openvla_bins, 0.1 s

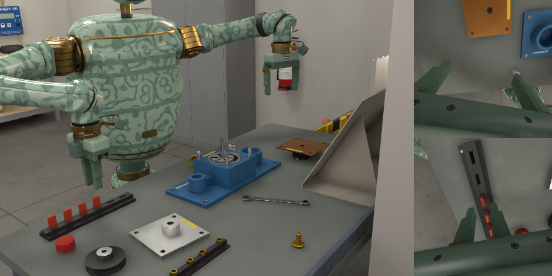R -278 108 1009, 4 95 31, 75 18 -64, 26. L 248 -164 1375, 4 95 31, -87 19 -45, 103. Base. Camera 491, -4 -95 -31

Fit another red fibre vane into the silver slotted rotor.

128 134 130 128 128 128 60 128 128 128 128 128 128 240 128 128 128
